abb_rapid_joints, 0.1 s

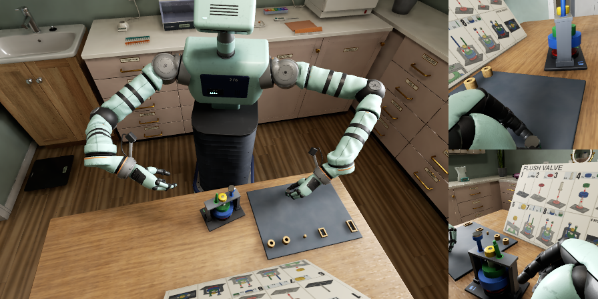R joints 64 56 -25 89 136 -85 39, 556 -140 161, -45 59 -67, 80 60 0, 21, tips 13 16 105, 13 63 105, 5 36 62. L joints 57 90 -60 108 141 -38 -2, 490 257 20, -25 -50 -83, -89 45 0, 3, tips 14 -29 105, 13 -52 106, 5 -37 58. Torso joints 149. Base. Camera 939 42 772, -64 -3 -77, -6 100 1
T_ROB_R: MoveAbsJ [63.9,56.2,-25.4,88.7,136.1,-85.1,39.1], vmax, fine, tool0;
T_ROB_R: g_MoveTo 20.8;
T_ROB_R: Set_thumb [12.7,16.4,104.8];
T_ROB_R: Set_index [12.7,63.0,105.3];
T_ROB_R: Set_middle [5.4,36.5,62.3];
T_ROB_L: MoveAbsJ [56.6,90.1,-60.2,107.9,140.7,-37.6,-2.0], vmax, fine, tool0;
T_ROB_L: g_MoveTo 3.2;
T_ROB_L: Set_thumb [13.9,-28.5,105.1];
T_ROB_L: Set_index [13.0,-52.0,105.6];
T_ROB_L: Set_middle [5.3,-36.7,57.7];
Set_torso [149.1];
Set_base [0.0,0.0,0.0];

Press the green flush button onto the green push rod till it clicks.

T_ROB_R: MoveAbsJ [63.9,56.3,-25.4,88.8,136.1,-85.1,39.1], vmax, fine, tool0;
T_ROB_R: g_MoveTo 21.1;
T_ROB_R: Set_thumb [12.5,16.4,104.8];
T_ROB_R: Set_index [12.7,63.4,104.8];
T_ROB_R: Set_middle [5.4,36.8,61.6];
T_ROB_L: MoveAbsJ [58.4,91.6,-59.8,109.2,140.7,-38.7,0.8], vmax, fine, tool0;
T_ROB_L: g_MoveTo 0.0;
T_ROB_L: Set_thumb [13.7,-36.9,102.9];
T_ROB_L: Set_index [14.2,-44.2,103.5];
T_ROB_L: Set_middle [5.3,-36.7,54.9];
